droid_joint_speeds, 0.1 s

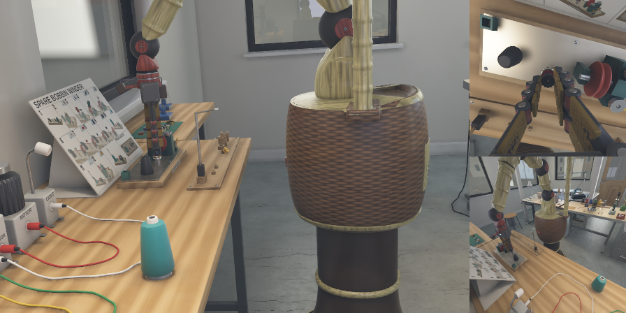R joints -12 18 37 90 1 34 166, 570 115 94, 0 0 -100, 42 -91 0, 19. Torso joints 253. Base. Camera -76 1525 471, 27 -92 -28, -96 -26 -7

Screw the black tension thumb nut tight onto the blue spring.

[0.02, 0.01, 0.00, -0.01, 0.08, 0.01, -1.84, 0.74, 0.000, 0.000, 0.000, 0.00]
